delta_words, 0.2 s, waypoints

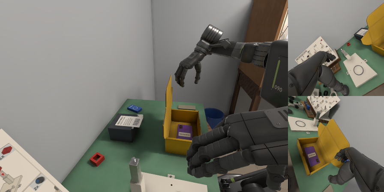R 193 254 622, -1 100 0, -95 -1 -32, 60, tips 15 9 125, 21 85 125, 4 84 125, -13 85 122, -27 82 111. L 125 215 152, -17 98 6, 93 18 -32, 96, tips 15 12 123, 21 -106 124, 4 -106 125, -13 -107 122, -28 -104 102. Base. Camera 471, -3 44 90, 100 7 0

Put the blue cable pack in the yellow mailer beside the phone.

R left 100 down 21 away 99 ccw 14 open 1t500500500i500501500m500501500r500500500l499505499 L right 0 tipaway 0 B500500500
